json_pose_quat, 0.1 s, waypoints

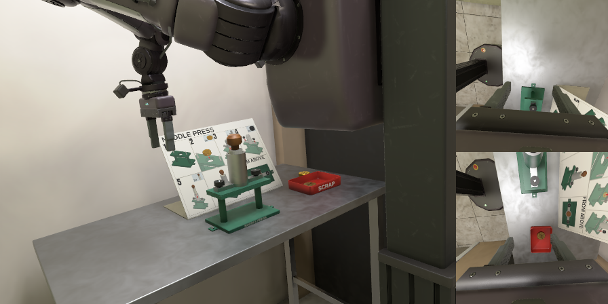R 455 -228 322, 0 1 -100, 100 1 0, 70. L 451 211 284, 1 0 -100, 100 1 1, 80. Base. Camera -367 558 421, 82 -54 -20, -57 -81 -11
{"right": {"position": [0.455, -0.228, 0.322], "rotation": [0.001, -0.704, -0.710, -0.003], "gripper": 0.070}, "left": {"position": [0.451, 0.211, 0.284], "rotation": [0.003, 0.702, 0.712, 0.002], "gripper": 0.080}, "base": [0.000, 0.000, 0.000]}

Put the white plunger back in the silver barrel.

{"done": true}
